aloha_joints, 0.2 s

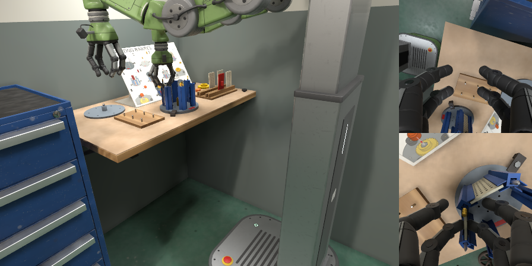R joints -19 20 45 25 147 108 -76, 588 -20 916, 1 2 -100, -50 -87 -2, 48, tips 18 -32 147, 18 32 146, -18 8 145, -18 -8 145. L joints 15 -12 74 54 68 -157 -114, 487 310 1036, -1 0 -100, 97 24 -1, 38, tips 18 27 146, 18 -27 146, -18 -26 146, -18 27 147. Torso joints 814. Base. Camera -286 790 1179, 59 -71 -40, -78 -63 -4
[0.270, -0.206, 1.287, 0.940, 1.184, -2.738, -1.987, 0.30, 0.018, 0.027, 0.146, 0.018, -0.027, 0.146, -0.018, -0.026, 0.146, -0.018, 0.027, 0.147, -0.326, 0.357, 0.781, 0.431, 2.559, 1.884, -1.324, 0.38, 0.018, -0.032, 0.147, 0.018, 0.032, 0.146, -0.018, 0.008, 0.145, -0.018, -0.008, 0.145, 0.814, 0.000, 0.000, 0.000]

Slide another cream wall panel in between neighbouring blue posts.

[0.270, -0.205, 1.287, 0.939, 1.184, -2.738, -1.987, 0.30, 0.018, 0.027, 0.146, 0.018, -0.027, 0.146, -0.018, -0.027, 0.146, -0.018, 0.027, 0.146, -0.325, 0.357, 0.771, 0.435, 2.565, 1.870, -1.318, 0.38, 0.018, -0.033, 0.147, 0.018, 0.033, 0.146, -0.018, -0.002, 0.141, -0.018, 0.001, 0.141, 0.814, 0.000, 0.000, 0.000]
